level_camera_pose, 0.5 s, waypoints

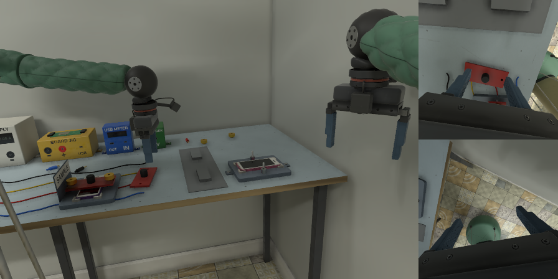R 293 210 527, 0 100 0, 74 0 -67, 110. L -188 290 768, 0 100 0, 2 0 -100, 68. Base. Camera 1131, -2 32 95, 100 6 0
R573552382500600500574500433110 L453573442500600500502500400068 B500500500

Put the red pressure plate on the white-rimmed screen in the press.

R573553382 L445577442500600500500500400068
